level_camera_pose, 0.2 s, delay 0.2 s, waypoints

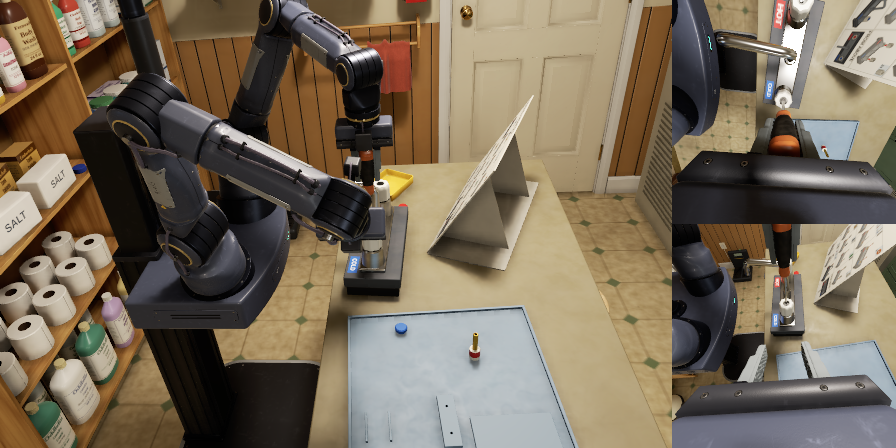R -19 584 810, 6 71 70, 100 0 -9, 48. L 10 572 1002, 0 100 0, 100 0 -7, 29. Base. Camera 867, -6 57 82, 100 10 0
R495646453506571570600500491048 L502643500500600500600500493029 B500500500

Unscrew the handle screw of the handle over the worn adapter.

L502644500500600500590500545000 B500501500
